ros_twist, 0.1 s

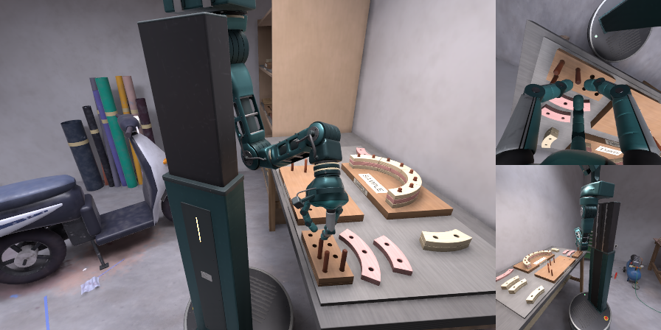R -105 -367 143, 0 1 -100, 88 47 1, 22, tips 0 -19 152, 17 10 152, -17 10 152. Base. Camera -622 -445 573, 79 44 -43, 47 -88 -5

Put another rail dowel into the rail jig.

twist: {linear: {x: 0.003, y: -0.002, z: -0.030}, angular: {x: 0.00, y: 0.00, z: 0.00}}
gripper: {position: 0.022}
thumb: {thumb_x: 0.000, thumb_y: 0.000, thumb_z: 0.000}
index: {index_x: 0.000, index_y: 0.000, index_z: 0.000}
middle: {middle_x: 0.000, middle_y: 0.000, middle_z: 0.000}
cmd_vel: {linear: {x: 0.000, y: 0.000}, angular: {z: 0.00}}
